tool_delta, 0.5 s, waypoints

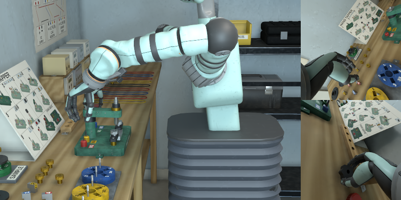R -252 590 2105, 0 100 0, -81 0 -59, 37, tips 13 14 104, 20 64 105, 6 63 105. L -195 398 1321, 0 100 0, 92 0 -40, 19, tips 13 -24 105, 20 -55 105, 5 -55 105. Base. Camera 617, 0 26 97, 100 1 0

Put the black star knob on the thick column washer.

R526518457501500498485t501512498i500496500m500494498 L500500500500500500501t500501500i500500500m500500500 B500500500
